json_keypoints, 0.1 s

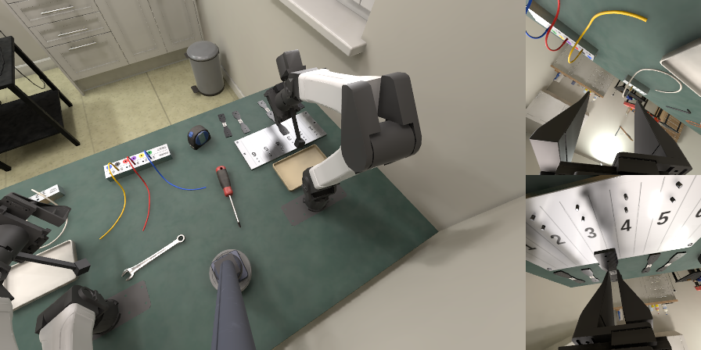R 339 -341 60, 58 1 -82, -2 100 -1, 13. L 281 306 119, 84 -7 -54, -16 92 -36, 75. Camera -102 -32 629, 44 -24 -87, -49 -87 0
{"right": {"points": [270.0, -341.7, 157.5, 339.7, -357.0, 59.7, 339.0, -324.4, 59.6]}, "left": {"points": [180.3, 314.0, 183.4, 273.8, 349.4, 101.8, 288.7, 262.1, 136.3]}}

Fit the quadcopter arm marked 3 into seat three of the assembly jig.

{"right": {"points": [247.0, -347.5, 154.5, 316.3, -358.0, 56.4, 316.0, -335.4, 56.4]}}
